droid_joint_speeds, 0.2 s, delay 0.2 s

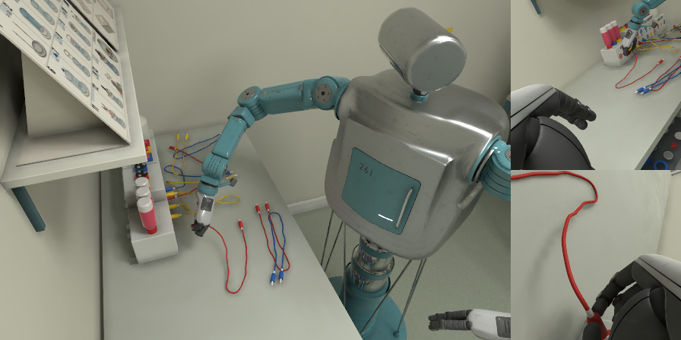R joints 24 67 -42 101 51 -41 -29, 464 -407 70, 25 -41 -87, 61 77 -19, 2, tips 17 34 106, 19 58 108, 7 45 63. L joints 85 103 -95 122 133 -53 -48, 292 327 250, -18 -34 -92, -64 75 -15, 96, tips 15 12 123, 21 -106 124, 4 -106 125. Torso joints 374. Base. Camera 854 321 978, -51 -57 -64, -74 67 0

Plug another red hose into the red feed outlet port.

[0.12, -0.18, -0.03, -0.39, 0.38, -0.05, -0.71, 0.99, 0.000, 0.000, 0.000, 0.000, 0.000, 0.000, 0.000, 0.000, 0.000, 0.00, 0.00, 0.00, 0.00, 0.00, 0.00, 0.00, 0.00, 0.000, 0.000, 0.000, 0.000, 0.000, 0.000, 0.000, 0.000, 0.000, 0.000, 0.000, 0.000, 0.00]
